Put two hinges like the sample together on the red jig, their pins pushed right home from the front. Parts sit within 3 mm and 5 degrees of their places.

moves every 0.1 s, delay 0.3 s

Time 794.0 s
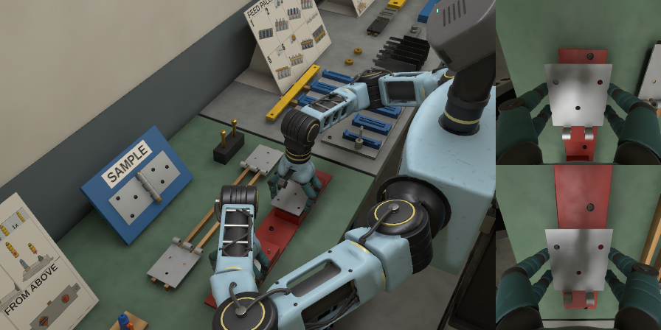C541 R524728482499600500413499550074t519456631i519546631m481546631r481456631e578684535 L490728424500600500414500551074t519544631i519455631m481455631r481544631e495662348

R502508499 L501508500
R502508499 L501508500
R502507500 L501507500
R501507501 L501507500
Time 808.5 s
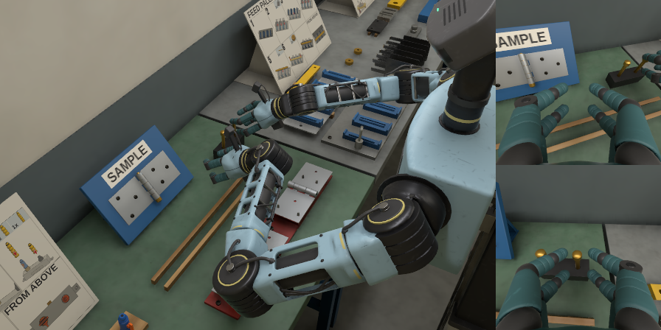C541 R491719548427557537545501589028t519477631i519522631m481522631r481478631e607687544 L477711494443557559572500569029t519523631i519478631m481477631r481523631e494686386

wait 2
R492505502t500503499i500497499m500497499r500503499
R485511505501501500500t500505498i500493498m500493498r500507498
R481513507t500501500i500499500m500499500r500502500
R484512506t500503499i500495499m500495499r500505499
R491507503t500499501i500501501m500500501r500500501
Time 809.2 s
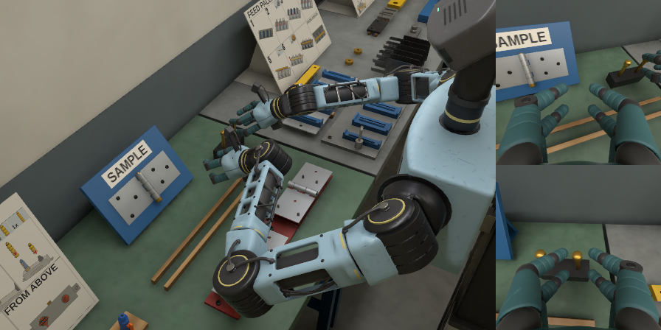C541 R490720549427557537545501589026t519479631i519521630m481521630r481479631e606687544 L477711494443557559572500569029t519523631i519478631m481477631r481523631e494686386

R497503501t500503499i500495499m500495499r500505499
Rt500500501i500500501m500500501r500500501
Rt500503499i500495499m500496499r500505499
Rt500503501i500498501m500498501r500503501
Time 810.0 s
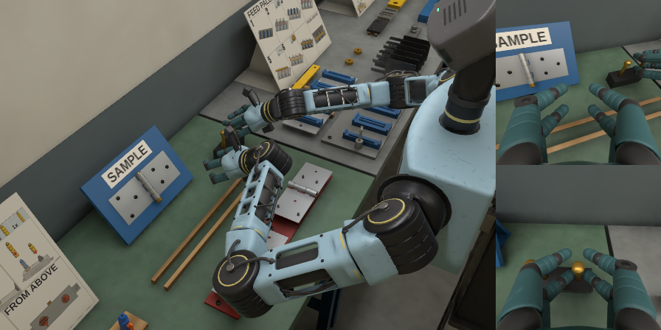C541 R485723551427557538546500589014t519484631i519514630m481514630r481486630e601689541 L477711494443557559572500569029t519523631i519478631m481477631r481523631e494686386

Rt500505500i500496500m500498500r500502500
Rt500505500i500496500m500501500r500499500
Rt500505500i500496500
Rt500505500i500496500
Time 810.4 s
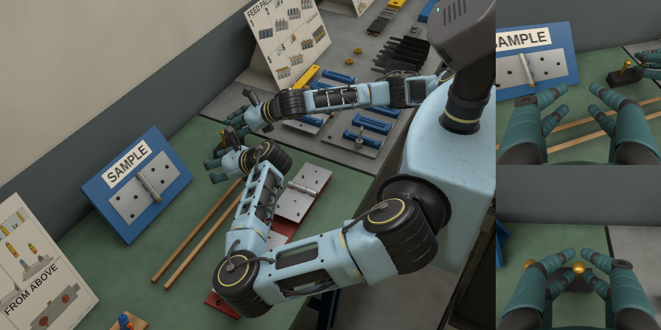C541 R485723551427557538546500589005t519489631i519511631m481512631r481489631e601689541 L477711494443557559572500569029t519523631i519478631m481477631r481523631e494686386

Rt500501499i500499499m500497499r500503499
Rt500504498i500493497m500491497r500509497
Rt500503498i500495498m500493498r500508498
hold
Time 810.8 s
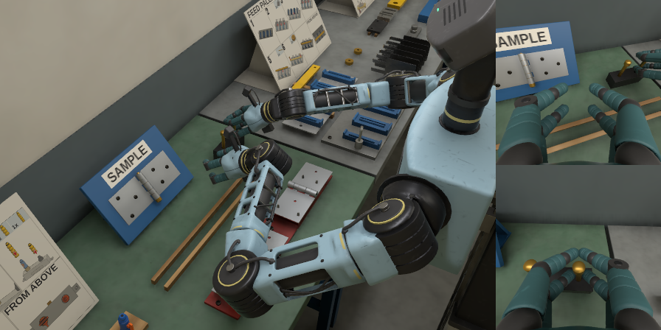C541 R485723551427557538546500589000t519494632i519508631m481513631r481488631e601689541 L477711494443557559572500569029t519523631i519478631m481477631r481523631e494686386

Rr500506498
Rm500494498
hold
R500493499
R500481499
R501466499
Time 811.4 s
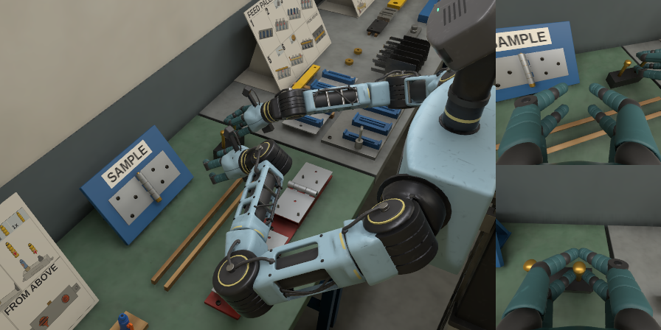C541 R485723551427557538546500589000t519494631i519507631m481512631r481490631e601689541 L477711494443557559572500569029t519523631i519478631m481477631r481523631e494686386

R503454500501499500500e498483510
R514453502506495496500e508476515 L504499508e504507511
R533460505514487491500t500502499i500496498 L510501526e510512529
R551472508521481485500 L515502543
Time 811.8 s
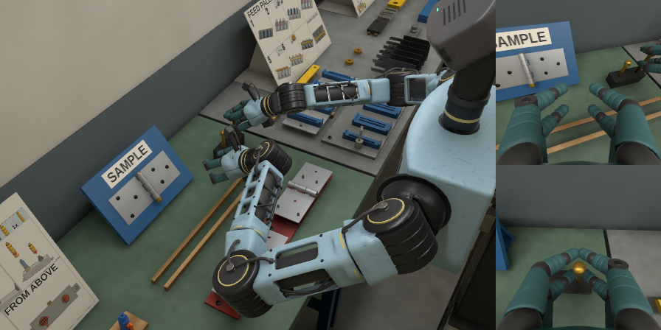C541 R485717551427557538546500589000t519494631i519507631m481512631r481490631e601688542 L477711494443557559572500569029t519523631i519478631m481477631r481523631e494686386

R564483511526476481500 L519502553
R570490512529474480500 L521502556
R572494512530473479500 L520502555e519497555
R560496509525477482500 L516504552e520493552
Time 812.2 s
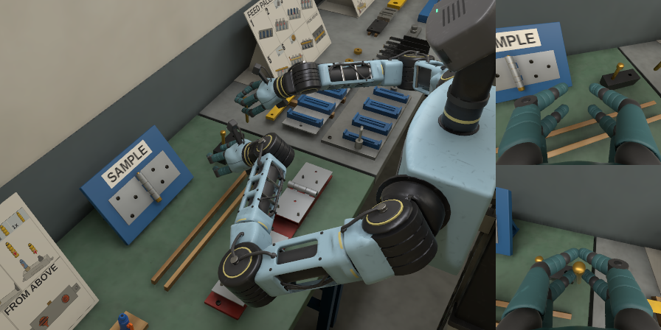C541 R496704552428559537532481593000t519494631i519507631m481512631r481490631e608679548 L479712503443558559572500569029t519523631i519478631m481477631r481523631e496689394

R537497505516485488500 L510506548e521491547
R516498501 L501511542e521491540
R504500499502498497500 L491516534e518492531
Ri500497499 L487515523
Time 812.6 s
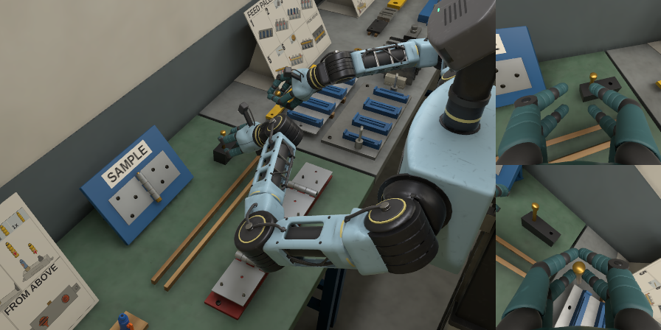C541 R519702556431563536496447585000t519494631i519507630m481512631r481490631e632662550 L486714524443558559572500570029t519523631i519478631m481478631r481523631e505688416

L491510511
R501498498t500502499
L500500499
hold
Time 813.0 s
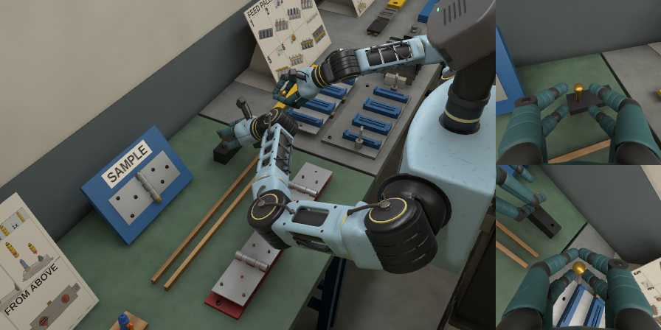C541 R520703557432564536493446584000t519494631i519507631m481512631r481490631e632662550 L483718533443558559572500570029t519523631i519478631m481478631r481523631e509686424

hold
R500500499510490493500 L494505505t500499500i500501500
R500499499520479486500 L488510511t500496499i500506499m500505499r500494499
R500499499528470480500 L485513513t500496500i500504500m500504500r500496500
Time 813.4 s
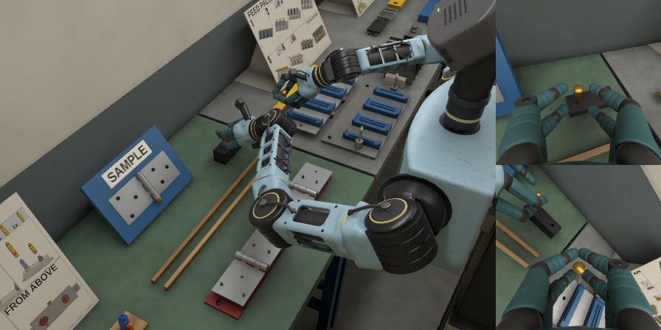C541 R520702556432564536493446584000t519494631i519507631m481512631r481490631e633662550 L483719534443557559572500569029t519523631i519478631m481478631r481523631e510686424

R500499499530467479500 L488511511t500497499i500504499m500504499r500496499
R500498499530466478500 L493507505t500497500i500504500m500503500r500497500
R501498499530466479500 Lt500496500i500504500m500504500r500496500
R501498498530465479500 Lm500503501
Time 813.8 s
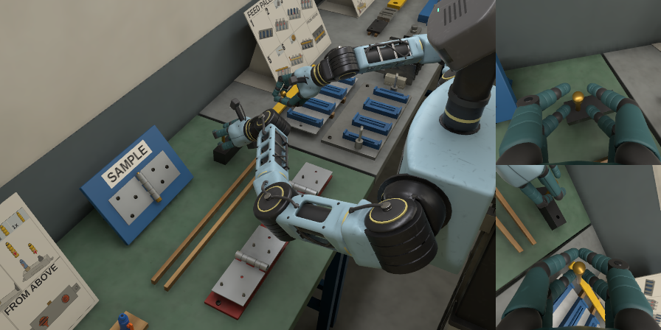C541 R520702557434567535466433566000t519494631i519507631m481512631r481490631e632662551 L479722538443558559572500569021t519519631i519482631m481481631r481519631e512685428

R500499498529465479500 L500499498t500496501i500504501m500504501r500496501
R500499499528464479500 Lt500496500i500504500m500504500r500496500
R500499499528463479500 Lt500495500i500505500m500505500r500496500
R500499499527463479500 Lt500495500i500505500m500505500r500495500
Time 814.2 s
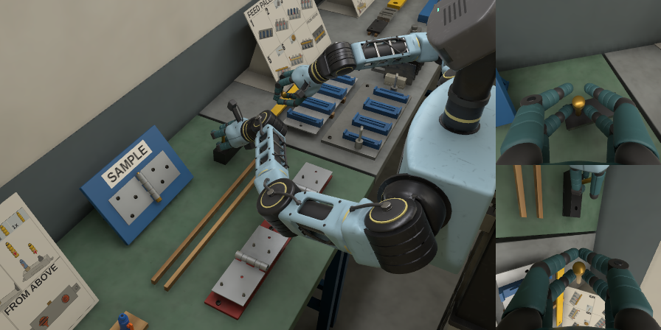C541 R520702557438572533431431521000t519494631i519507631m481512631r481490631e630661551 L478724539443557559572500569014t519515631i519485631m481484631r481515631e514684430

R500498499527462479500 Lt500495500i500505500m500505500r500495500
R500498498526462480500 Lt500495500i500505500m500500499r500501500
R501498498525461480500e492495502 Lt500499500i500501500m500503499r500497499
R500499499525461480500 Lt500497498i500505497m500508497r500492497
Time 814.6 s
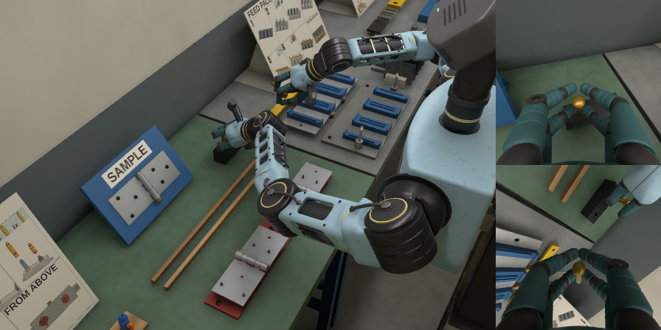C541 R520703557443576531418452468000t519494631i519507631m481512631r481490631e627661552 L478724539443557559572500569003t519509631i519491631m481488632r481512631e514684430

R500498499523463481500 Lt500496497i500507496m500510496r500490496
R500499498516473487500
Lt500499500i500502499m500506498r500494498
R501499498503495498500 Lt500499500i500502499
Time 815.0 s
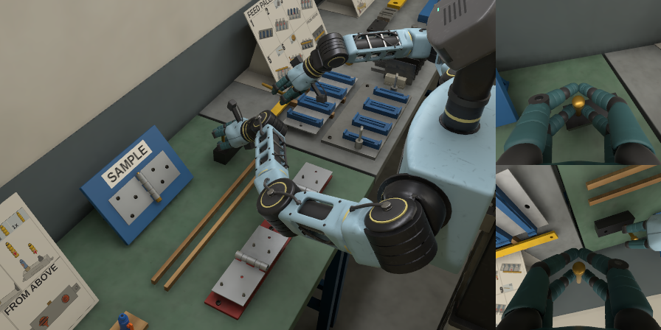C541 R520702557448580529436486425000t519494631i519507631m481512631r481490631e625660552 L478724539443557559572500569000t519507631i519494630m481489631r481511631e514684430

hold
hold
hold
hold
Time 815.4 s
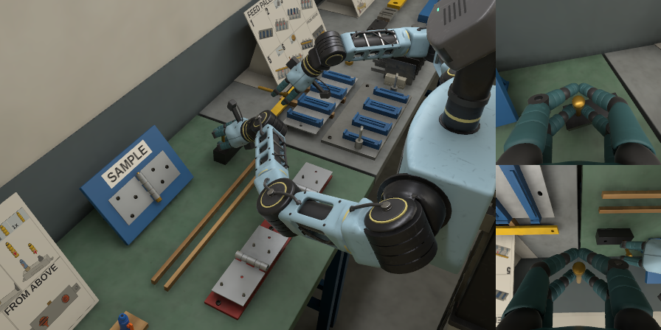C541 R520702556450582529450499414000t519494631i519507631m481512631r481490631e623660553 L478724539443557559572500569000t519507631i519494630m481489631r481511631e514684430

hold
R500498498 L501498498
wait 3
L501488498
L501476498
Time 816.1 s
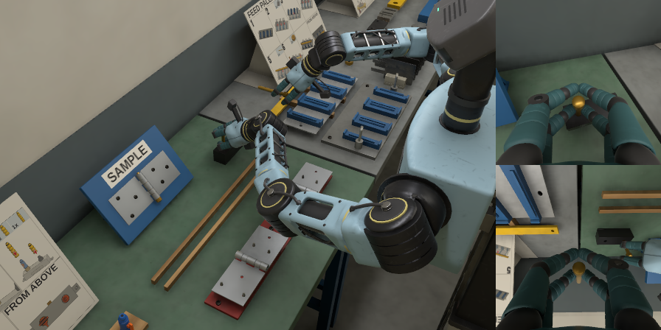C541 R520702556450582528450499414000t519494631i519507631m481512631r481490631e623660553 L478724539443557559572500569000t519507631i519494630m481489631r481511631e514684430

L500462498e490487500
L500455496498501501500e488484498
L500459483490508507500e479485489
L499470468480516514500e472488477
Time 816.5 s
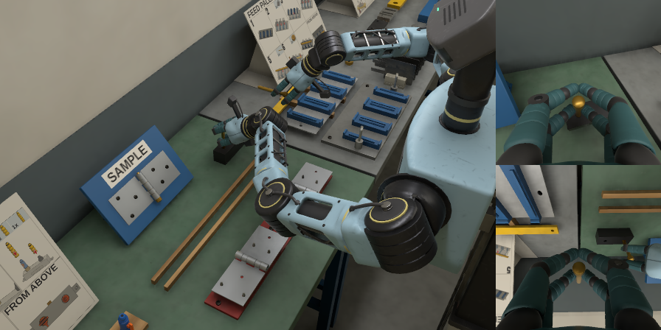C541 R520702556450582528450499414000t519494631i519507631m481512631r481490631e623660553 L478718539443557559572500569000t519507631i519494630m481489631r481511631e512683429

L498484455472523520500e467489467
L497496449468527523500e467487463
L498504446466529524500e469485461
R500500496 L498507446465530524500e472482461
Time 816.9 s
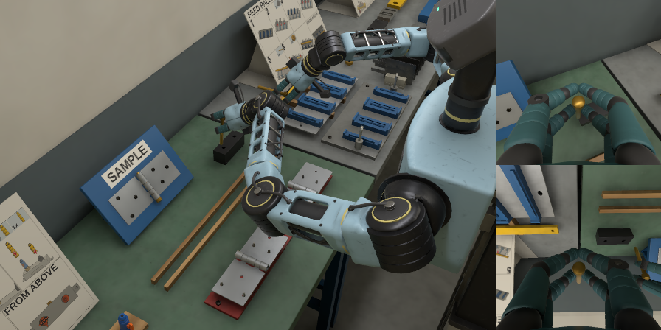C541 R520702557450582528450499414000t519494631i519507631m481512631r481490631e623660553 L478707533444559557578516560000t519507631i519494630m481489631r481511631e506679426

R496505480 L498507446464531523500
R492511462500500499500 L498507446464532522500
R488515448 L497507445464532521500
R486516442499500498500 L497508445465533520500
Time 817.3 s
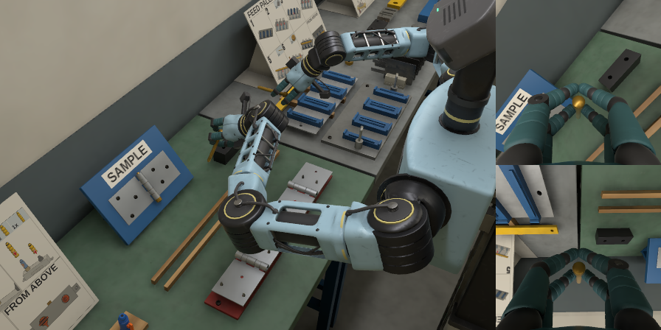C541 R520702556450582529450499414000t519494631i519507631m481512631r481490631e623660553 L477708515444564553581555519000t519507631i519494630m481489631r481511631e495675412

R485516441 L497507445465533519500e486473461
R486516441 L498507445465534518500e489472462
R486517441499500499500 L498507445465535518500e492472462
R487517441 L498507445466535517500e495474461
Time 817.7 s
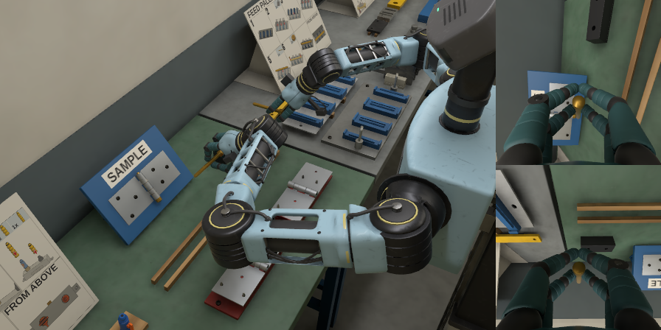C541 R515708537452583528449499414000t519494631i519507631m481512631r481490631e612666552 L475710495446570546557571460000t519507631i519494630m481489631r481511631e487666396

R486517441499499499500 L497507446466536517500
R487516444499499499500 L498508446466536515500
R491510460 L498507446466537515500
L498507446467538514500
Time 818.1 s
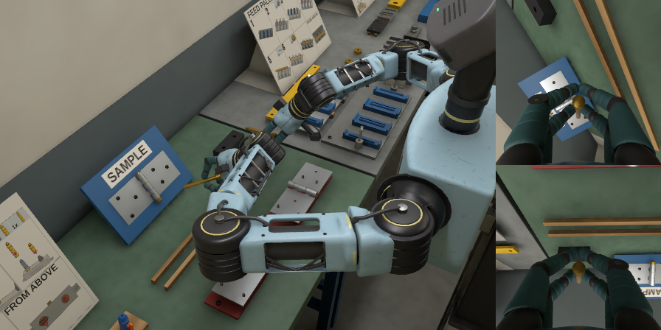C541 R510713520452584527449499414000t519494631i519507631m481512631r481490631e601671550 L474713480447574541523559423000t519507631i519494630m481489631r481511631e485659386

R500501493500500500500 L498507446467539513500
L499506449469537512500
L500505464478526508500
L500503481488514504500
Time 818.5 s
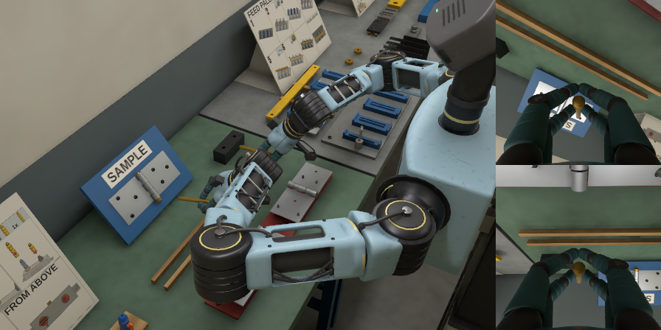C541 R507717508453584527450499414000t519494631i519507631m481512631r481490631e589676545 L473715462449579534477526406000t519507631i519494630m481489631r481511631e485652372

hold
hold
hold
hold
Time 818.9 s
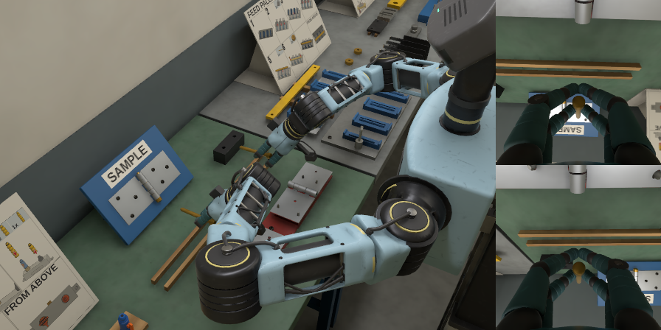C541 R507717508453584527450499414000t519494631i519507631m481512631r481490631e589676545 L472717450451582530449501414000t519507631i519494630m481489631r481511631e488649362

hold
hold
R502499501 L502499500
hold
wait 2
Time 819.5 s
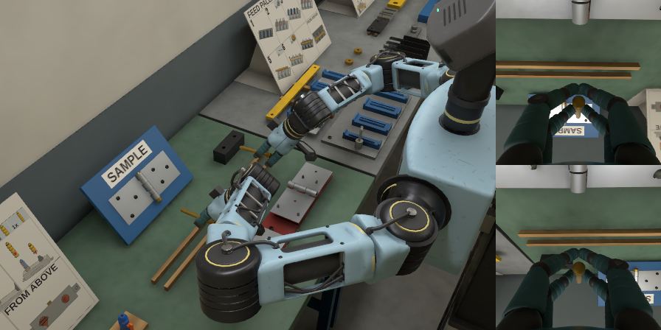C541 R507717508453584527450499414000t519494631i519507631m481512631r481490631e589676545 L472717450451582529449501414000t519507631i519494630m481489631r481511631e488649362

L501499500
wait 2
B497500500
B487500500
R502499499 L502499499500500501500 B474500501
B460500501
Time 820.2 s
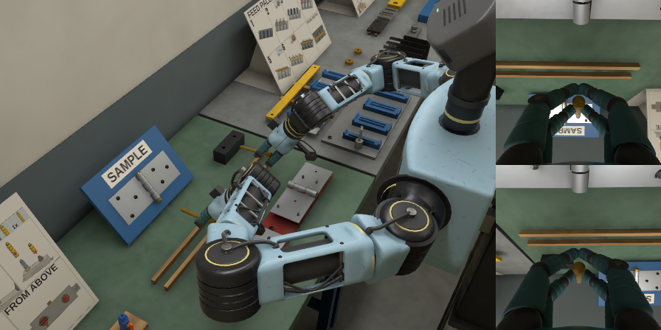C541 R507717508453584527450499414000t519494631i519507631m481512631r481490631e590676545 L473717450451582529449501414000t519507631i519494630m481489631r481511631e488649362

B450500501
B442500501
B438500501
B437500501
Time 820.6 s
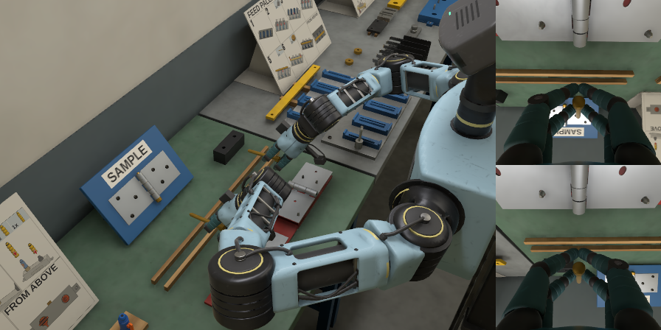C541 R515718504453585526450499413000t519494631i519507631m481512631r481490631e598676540 L480717446451582529449500414000t519507631i519494630m481489631r481511631e497649357

B440500501
B446500501
B456500501
B468500501
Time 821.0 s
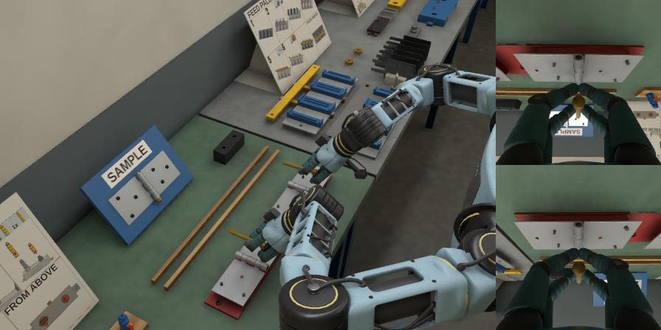C541 R537717490453584526450499413000t519494631i519507631m481512631r481490631e619676527 L503717432450582529450500414000t519507631i519494630m481489631r481511631e519649344

B482500501
hold
hold
hold
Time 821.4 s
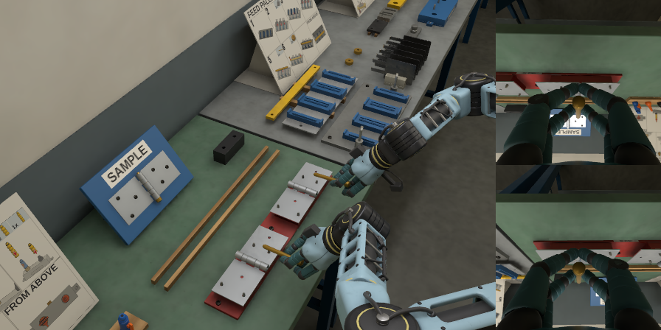C541 R554717480453584526450499413000t519494631i519507631m481512631r481490631e635676517 L520716422450582529450500414000t519507631i519494630m481489631r481511631e535649334

hold
hold
hold
hold
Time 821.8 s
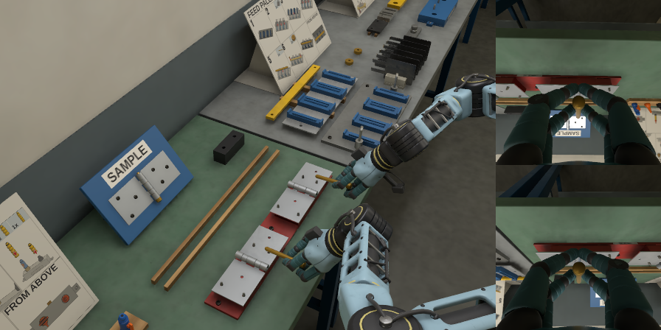C541 R554718480453585526450499413000t519494631i519507631m481512631r481490631e637676516 L520717422451582529450500413000t519507631i519494630m481489631r481511631e537649333

hold
hold
hold
hold
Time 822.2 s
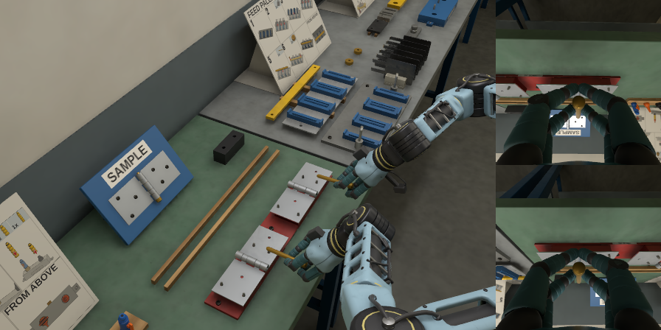C541 R555717479453584526450499413000t519494631i519507631m481512631r481490631e637676517 L521717421450582529450500413000t519507631i519494630m481489631r481511631e537649333

R507511497502500502500 L506511498
R511524496503500504500 L510524497500500501500
R512534495503500505500 L512534497
R510535496503500504500 L510535497501500501500
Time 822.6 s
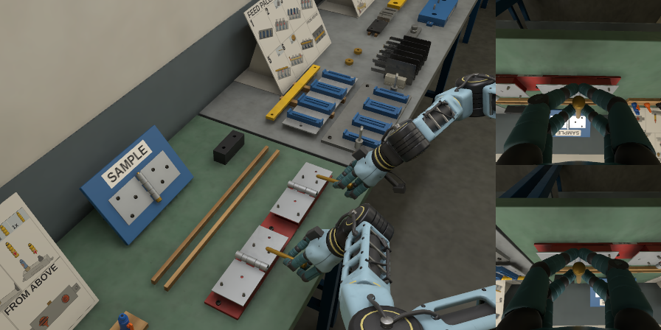C541 R555717479453584526450499413000t519494631i519507631m481512631r481490631e637677517 L521717421450582529450500413000t519507631i519494630m481489631r481511631e537649333

R506534498502500503500 L506534499
R502530499 L502531500
R500521500 L500521500
hold
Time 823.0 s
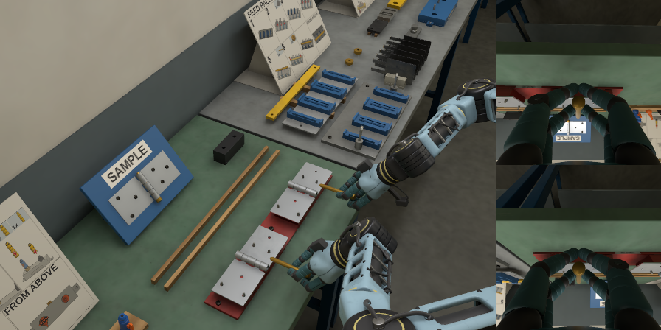C541 R557726478449581529450500413000t519494631i519507631m481512631r481490631e640680516 L523726420450581529450500413000t519507631i519494630m481489631r481511631e536654335

hold
hold
hold
hold
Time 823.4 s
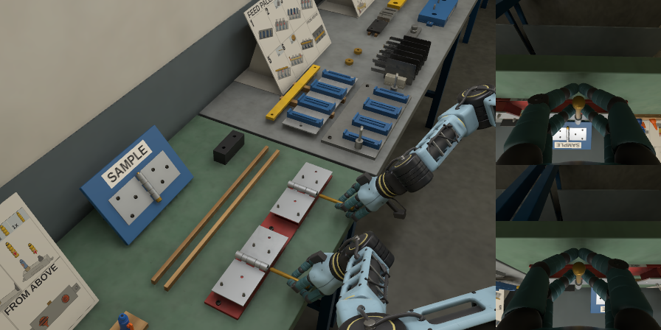C541 R557735478449580530450500413000t519494631i519507631m481512631r481490631e641684515 L523735420450581529450500413000t519507631i519494630m481489631r481511631e536658336

R500499500 L500500500
R498499501500501500500 L498500501
R495499502 L495500502500501500500
R493499504 L493499504
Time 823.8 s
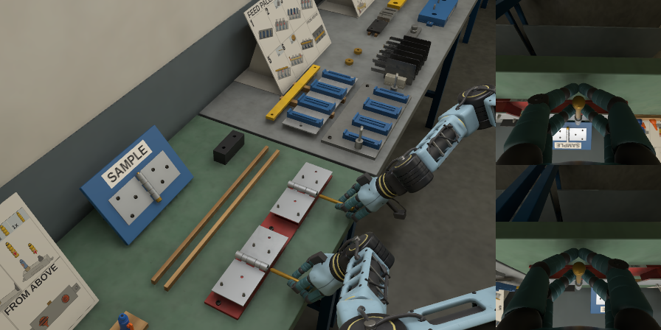C541 R558735478448580530450500413000t519494631i519507631m481512631r481490631e641684515 L524735420450581530450500413000t519507631i519494630m481489631r481511631e536658336

R491499505 L491499505
R490499506 L490499506e498497508
R488499508 L488499508e497495510
R485499509 L485499509e497495509
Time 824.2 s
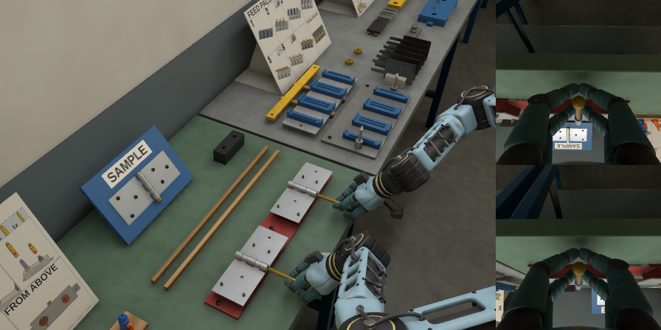C541 R555735479449581530449500414000t519494631i519507631m481512631r481490631e640684514 L521735422450581530449500414000t519507631i519494630m481489631r481511631e536658337

R483499510 L482498510
R482499510 L482498510
R488499508 L487499507
R494499504500500501500
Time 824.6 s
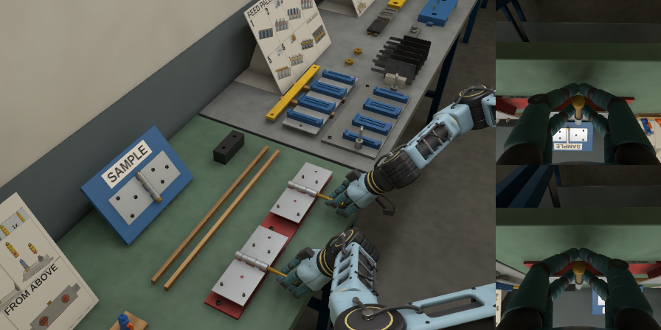C541 R550735482449581530449500414000t519494631i519507631m481512631r481490631e637683514 L516735425450581530449500414000t519507631i519494630m481489631r481511631e535657340

hold
hold
hold
Rt500501499i500498499m500495498r500505498 Lt500500499i500501499m500505498r500495498
